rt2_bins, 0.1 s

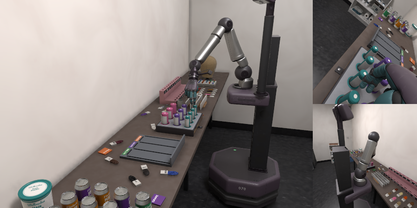R 337 343 128, -2 1 -100, -1 100 1, 45, tips 15 17 124, 24 77 126, 6 77 125, -10 41 61, -22 40 55. Base. Camera 42 1848 642, 32 -89 -33, -94 -33 -3

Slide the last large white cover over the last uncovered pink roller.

0 138 112 126 127 127 130 95 128 128 128 128 128 128 128 128 128 128 128 128 128 128 128 128 128 128
